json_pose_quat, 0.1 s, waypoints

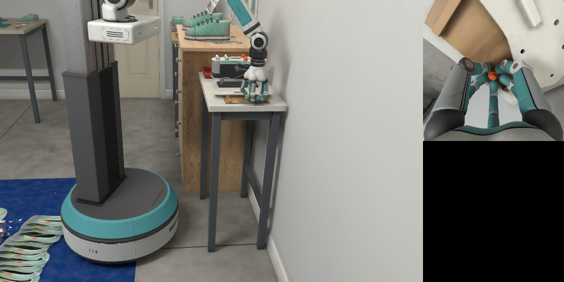R 663 47 837, 0 0 -100, 97 25 0, 26, tips 0 -22 146, 18 -6 145, 12 16 145, -12 17 145, -20 -7 145. Camera 830 -1531 1379, -20 88 -43, 97 23 3
{"arm": {"position": [0.663, 0.047, 0.837], "rotation": [0.001, 0.614, 0.790, 0.001], "gripper": 0.026, "thumb": [0.000, -0.022, 0.146], "index": [0.018, -0.006, 0.145], "middle": [0.012, 0.016, 0.145], "ring": [-0.012, 0.017, 0.145], "little": [-0.020, -0.007, 0.145]}}

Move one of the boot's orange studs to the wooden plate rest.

{"arm": {"position": [0.663, 0.047, 0.838], "index": [0.020, -0.006, 0.145], "middle": [0.012, 0.017, 0.145], "little": [-0.020, -0.006, 0.145]}}
